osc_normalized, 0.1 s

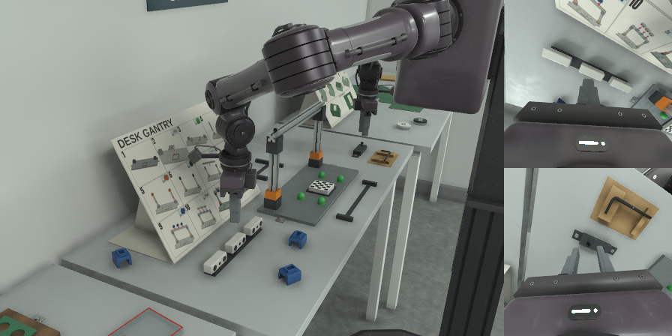R 328 -484 854, 0 0 -100, -50 87 0, 34. L 396 326 873, 0 0 -100, 34 -94 0, 0. Base. Camera -75 1174 1399, 42 -82 -39, -89 -46 2

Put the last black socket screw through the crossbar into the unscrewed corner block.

[0.000, -0.001, -0.012, 0.000, 0.000, 0.000, 0.39, 0.000, 0.000, 0.000, 0.000, 0.000, 0.000, 1.00, 0.000, 0.000, 0.000]
